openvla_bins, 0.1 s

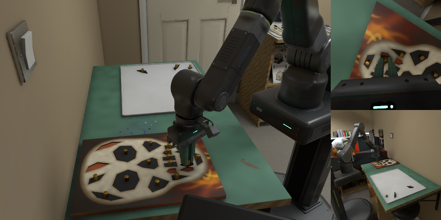R 61 138 785, 1 86 51, -76 33 -56, 11. Base. Camera 571, 0 -86 -51

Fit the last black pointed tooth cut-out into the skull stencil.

128 131 130 128 128 128 0 128 128 128
